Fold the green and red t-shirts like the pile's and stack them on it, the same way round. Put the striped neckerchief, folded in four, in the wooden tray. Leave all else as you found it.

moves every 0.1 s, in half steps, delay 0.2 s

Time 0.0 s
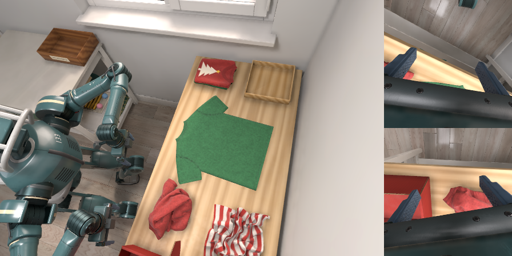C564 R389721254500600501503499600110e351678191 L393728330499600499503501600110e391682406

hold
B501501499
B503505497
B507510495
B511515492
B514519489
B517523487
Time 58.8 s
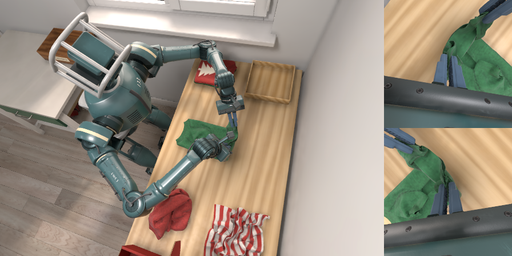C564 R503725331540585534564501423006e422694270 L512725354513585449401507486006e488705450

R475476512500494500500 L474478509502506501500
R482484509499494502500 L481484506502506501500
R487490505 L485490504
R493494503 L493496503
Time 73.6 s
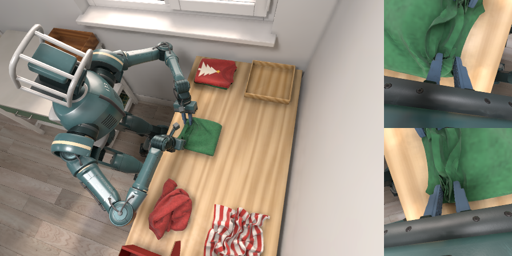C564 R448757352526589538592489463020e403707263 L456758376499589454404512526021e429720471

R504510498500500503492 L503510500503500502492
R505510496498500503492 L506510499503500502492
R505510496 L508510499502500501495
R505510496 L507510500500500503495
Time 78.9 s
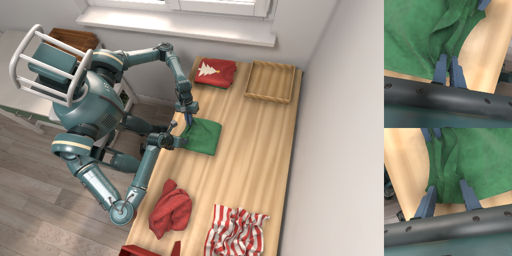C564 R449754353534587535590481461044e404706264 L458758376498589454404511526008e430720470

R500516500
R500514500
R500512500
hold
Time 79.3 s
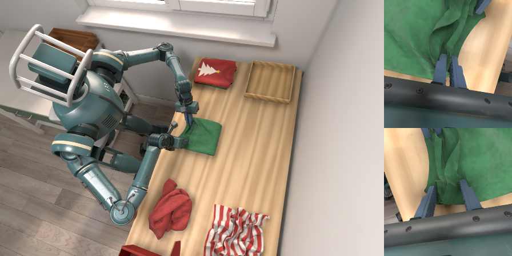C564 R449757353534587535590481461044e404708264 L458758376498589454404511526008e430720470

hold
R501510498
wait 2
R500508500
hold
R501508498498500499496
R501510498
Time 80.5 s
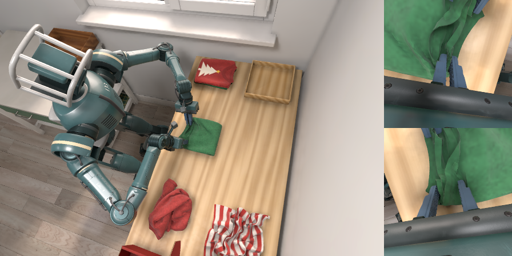C564 R449757353534587536590481461036e404708264 L458758376498589454404512526008e430720470

R507508497498500499497
hold
R504510498500500500496
R505510496
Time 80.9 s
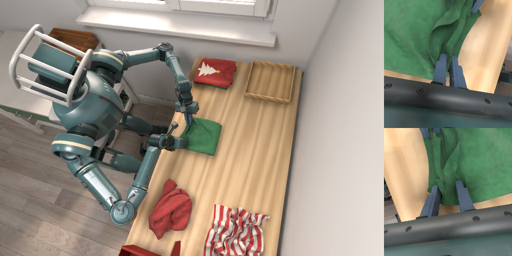C564 R449757353534587535590481461030e404708264 L458758376498589454404512526008e430720470

R505510496499500502496
hold
R504510498497502500496
R505510496
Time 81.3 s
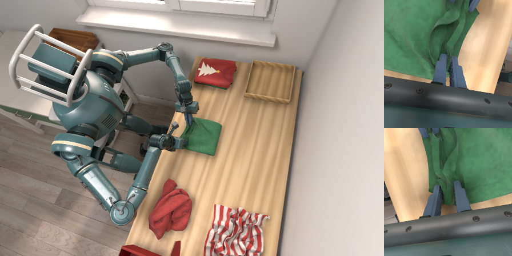C564 R450758353534587536590481461023e404708264 L458758376498589454404512526008e430720470

R504510498499500502496
R504510498
R504510498499500502492
R505510496500500500492
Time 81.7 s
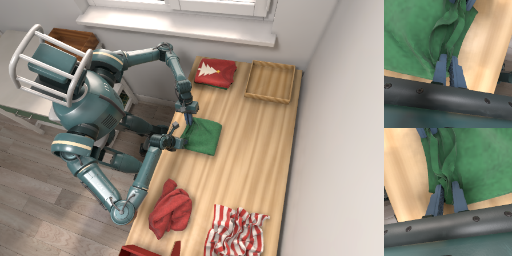C564 R450758353534587535590480461017e404708264 L458758376498589454404512526008e430720470

R504512498499500502494
R502512497499500502495
R502510497
hold
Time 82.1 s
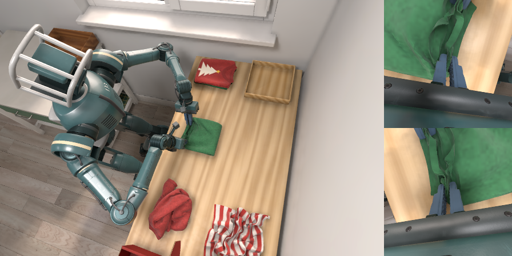C564 R451758352535587535590480461008e404708264 L458758376498589454404512526008e430720470

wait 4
R502506497 L503504500
R505500496500500503500 L506498499503498500500
R508490496502500501500 L508488499507498497500
R511480495506500499500 L509480497508498496500
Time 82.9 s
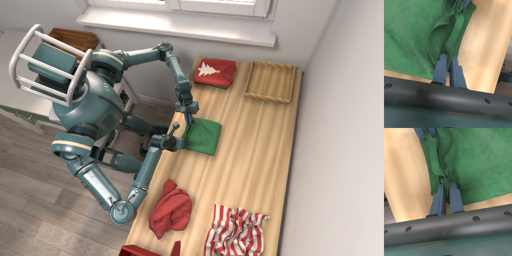C564 R451757352535587535590480461008e404708264 L458757376498589454404511526008e430720469

R512474494506500499500 L512472496506496495500
R512470494506500499500 L512468496506496495500
R512466496507500497500 L514464498507496493500
R512466496507502497500 L515466496509496494500
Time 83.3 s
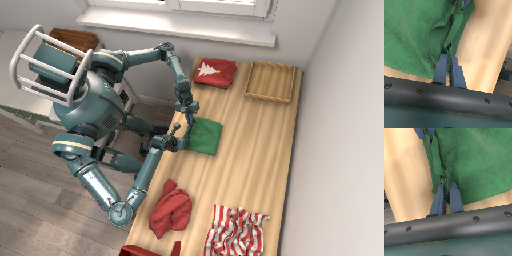C564 R453754351535586538590481460008e403707263 L460753375501591458404513525007e432717467

R512466496508502499500 L513466495509494494500
R512468496508502499500 L512468496509494494500
R511470495507502500500 L511472495507496493500
R508474496506500499500 L511476498506496495500
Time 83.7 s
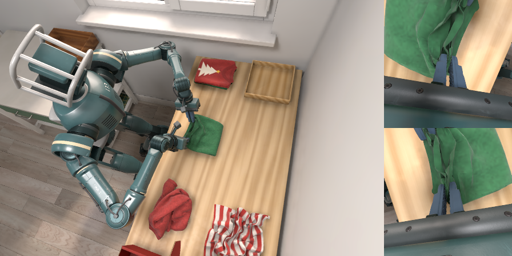C564 R456746350536583542589482459008e402704261 L463746374507593464404516523007e436712464

R507482497504500498500 L508482499505498496500
R504488498503500500500 L506488499504498498500
R503494500
R500498500
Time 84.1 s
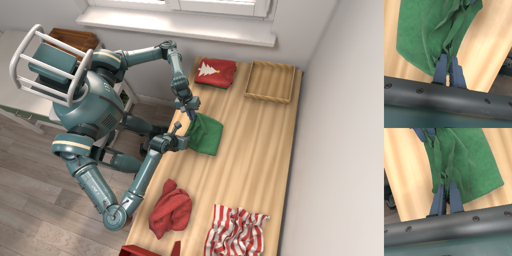C564 R457741350537581546589483457008e401703260 L465741374511594469404518521007e438709461

L500500500
hold
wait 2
R506492499503502500500 L504494498501500498500
R509484497 L508484499502498497500
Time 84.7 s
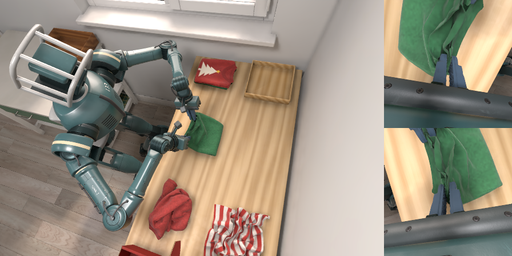C564 R458740350537581546589484457008e401703260 L465740373511595469404518521007e438708460

R515474496503502500500 L514474498503496495500
R519468497504504498500 L518468498505494493500
R523460499507504497500 L521462498507494493500
R524456497507504497500 L521458498507494493500
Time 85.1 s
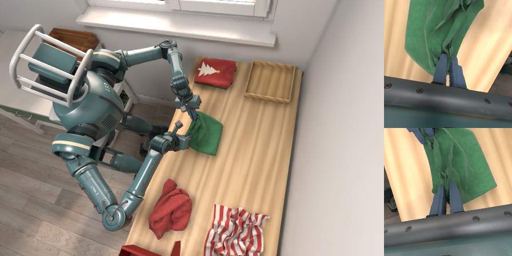C564 R460736349538579547588484455008e401702260 L467736373514595471404520520007e439706459

R524454497507506497500 L520454499508494491500
R520454499507506497500e503480500 L519454501508492491500
R517452500508506499500 L516454501507492493500
R514452500507506497500 L512454504506494492500
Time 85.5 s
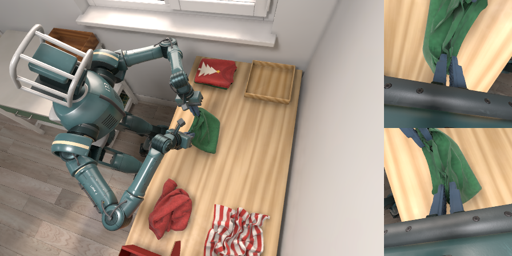C564 R465727349542576550586485451008e402699260 L471727373521595478405525517007e441700454

R513452502507506497500 L511452505505494489500
R512452504507508497500 L510452507505494489500
R512450504507508497500 L510452507504494491500
R511450505504508498500 L509452508504494491500
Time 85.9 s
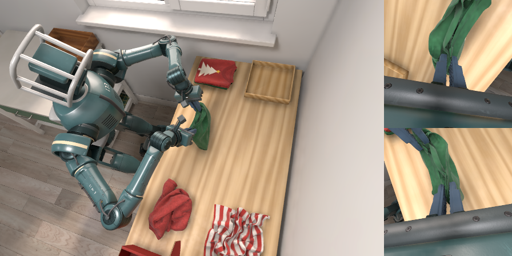C564 R468716349545573552584486447008e403695261 L474717373528595483406530513007e442693451

R511450505504508498500 L510450510504494491500e498458496
R511450505507508497500 L509452511505494489500e494448501
R507454505507508497500 L508456510504494491500e493454503
R504462505504506498500 L505464511505494493500e492460504
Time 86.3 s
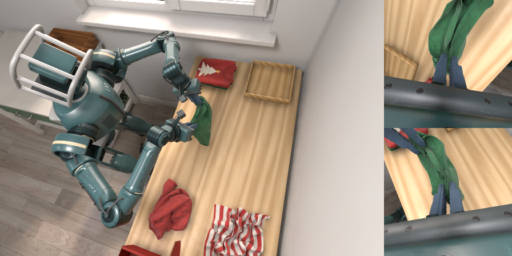C564 R471706350549570552580487442008e404692262 L476706375535593487407536510007e442686450

R503472502501504498500 L503474509503496495500e492466504
R503482502501504498500 L503482507e493472503
R502492501 L500490503
R500496500
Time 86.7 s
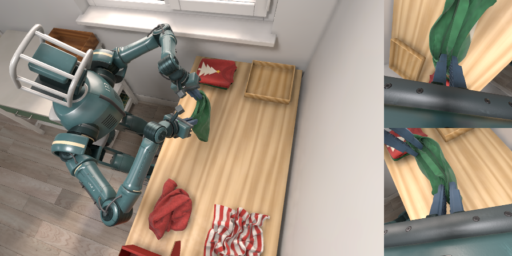C564 R472698351552568551578488438008e406688264 L477699377539591491409540509007e441677451

L500500500
hold
hold
hold
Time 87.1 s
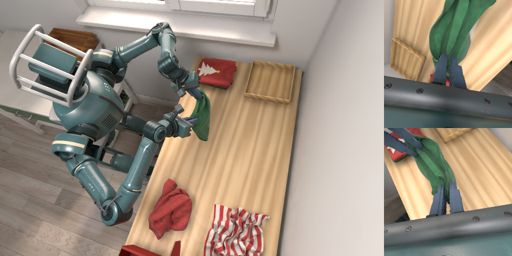C564 R472698351553568551577487438008e406688264 L477698377539591490409540509007e440675451

hold
hold
hold
hold
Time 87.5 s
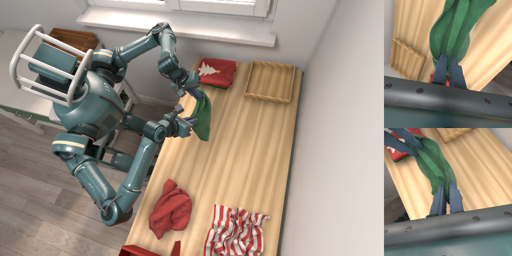C564 R472698351553568551577487438008e406688264 L477699377539591490409540509007e440675451

B501499503
B503495513
B508489528
B513482544
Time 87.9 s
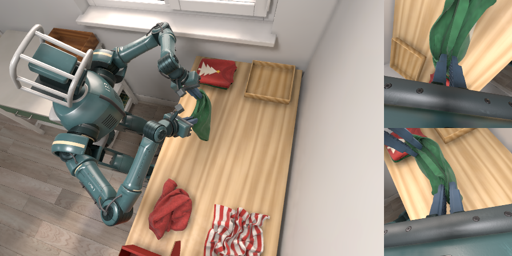C564 R472698351552568552578487438008e406688264 L477699378539591491409540508007e440675451

R501500498 B517477558
B520474566
B521474570
B521474568
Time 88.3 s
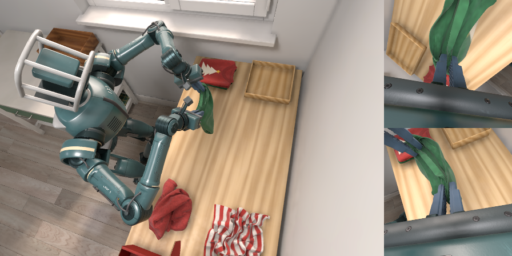C564 R479698361545568559585487450008e423688264 L481699387540591496409540495007e435675455

B519476562
L500500500501498498500 B515480552
B511486539
B506492522
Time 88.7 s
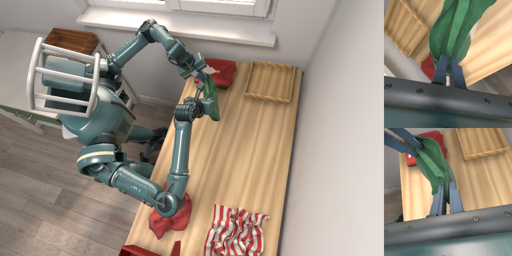C564 R488698375532568566594487467008e452688270 L484699401540591504411540477007e426675459

hold
hold
hold
hold
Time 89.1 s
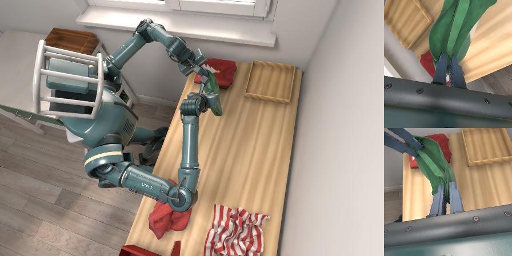C564 R490698380529568568595487472008e463688274 L484699406540591507413541472007e422675460

hold
hold
hold
R500500500 L500500500
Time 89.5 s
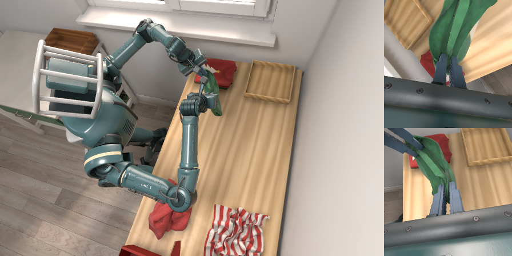C564 R489698380529568568595487472008e462688274 L484699406540591507413541472007e422675460

hold
hold
hold
hold
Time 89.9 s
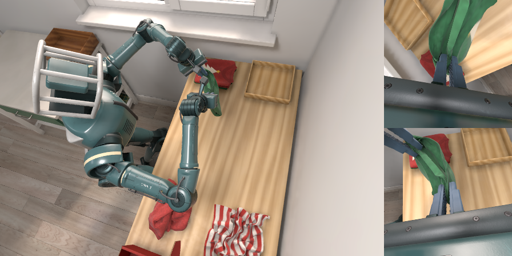C564 R489698380529568568595487472008e462688274 L484699406540591507413541472007e422675460

hold
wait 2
R494498508500502500500 L496500509503500500500
R487498518503504500500 L492498521503502500500
R478498528504504501500 L487498532504502501500
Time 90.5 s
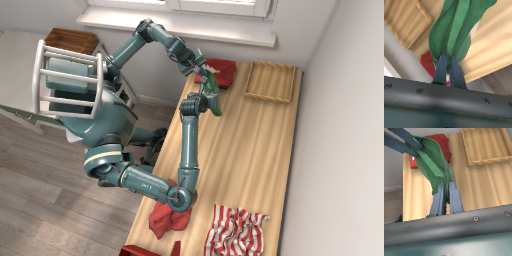C564 R489698380529568568595487472008e462688274 L484699406540591507413541472007e422675460

R476498534504506501500 L484498540507504500500
R473498542506508502500 L483498549508504499500
R470498547506510502500 L481496555508504499500
R469498552506510502500 L483496556509504501500
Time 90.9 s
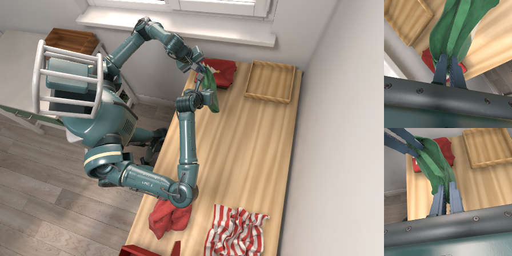C564 R486697385531566568594488468008e464687278 L482698412541591509412542476007e418675464

R470496550506510502500 L484498555509506501500
R473498549506510502500 L486500556510506500500
R475498551506510502500 L486500556510504500500
R477498550506510502500 L487498557510504500500
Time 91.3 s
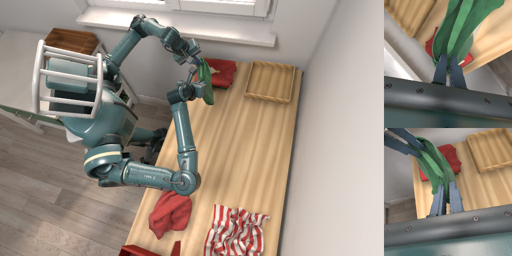C564 R479697396535563569592492461008e467686287 L479698423541590513412543482007e412676471

R477498550506510502500 L488498555510504500500
R478500548506510502500e502490550 L489500554510504500500
R480500550506510502500e499490553 L491500555510506500500
R483500549506510502500e497492557 L493500556510506500500
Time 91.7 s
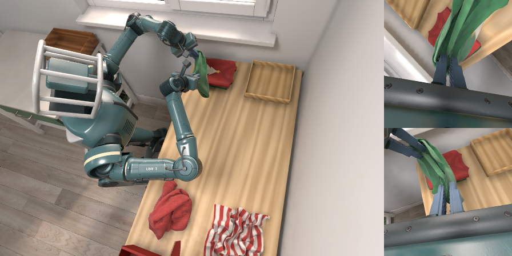C564 R474697407539561569589495454008e468684299 L476697435543589518411545488007e405677477

R485500550506510502500e496494555 L493500556510504500500
R487500550506508502500 L496500555510504500500
R487502550505506503500 L496502555508504499500
R489506551505506503500 L498506555509502497500
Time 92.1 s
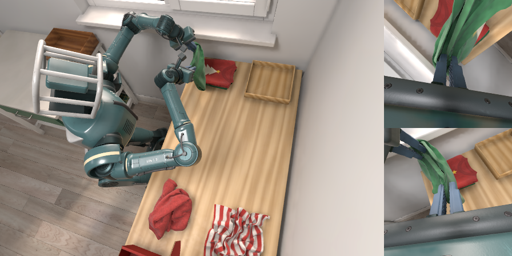C564 R471697418543558569585498448008e468683311 L474698447544587522411546495007e398679481

R491508552505506503500 L498508555509502497500
R492512550505506503500 L498510555510502500500
R493514551505504503500 L500512556510502500500
R495516553504504505500 L503514556509502497500
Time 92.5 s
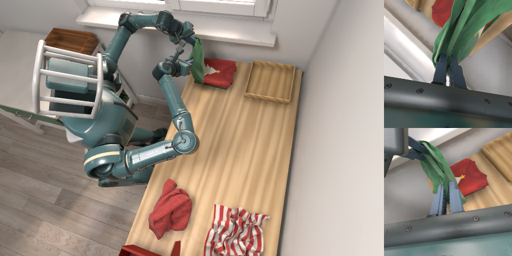C564 R468698430545556570583503444008e466683322 L474698458545585526412547500007e392681485

R495518553504504505500 L503516556509502497500
R497516547503506502500 L502514550508502499500
R498514538503504502500 L503512541508502499500
R501510527503502502500 L505508531
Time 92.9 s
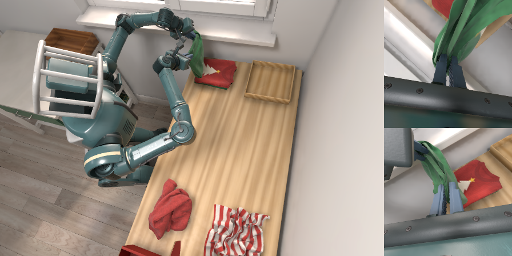C564 R467701441545555570581507442008e463686333 L474701470547583530412548505007e387683487

R500508517 L505506521504500498500
R500504507 L502504511
R500502500499502502500
L502500501
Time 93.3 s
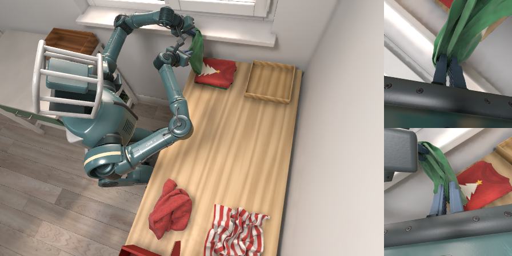C564 R467703448546554571580509441007e461687338 L474703476548582532413548508007e384685489

hold
hold
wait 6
R497502500499498502500 L497504498502500501500
R493504503500498503500 L493510495502498504500
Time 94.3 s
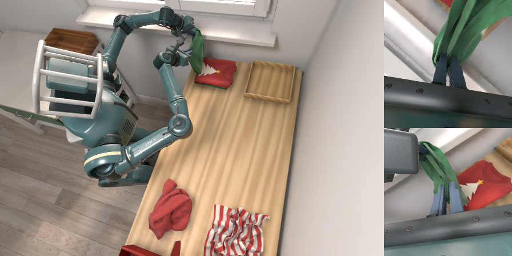C564 R467703449546554570580510440007e460687339 L474703477548582532413548508007e383685489

R491506503501498506500 L491512496503498507500
R491506503501498506500 L490512493503498507500
R491506503501498506500 L490512493503498507500
R489506505501498506500 L490512493503498507500
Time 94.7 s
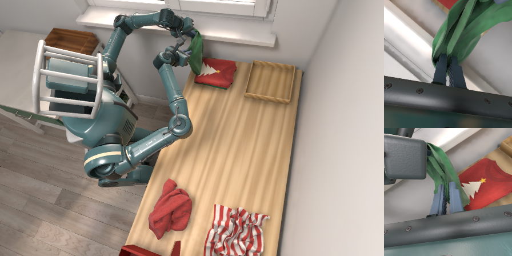C564 R465704449543555571580512441007e460688339 L472705476545583534411545508007e384685489

R489506505501496506500 L490512493503498507500
R489504505 L490512493503498507500
R493502503500498503500 L493508495
hold
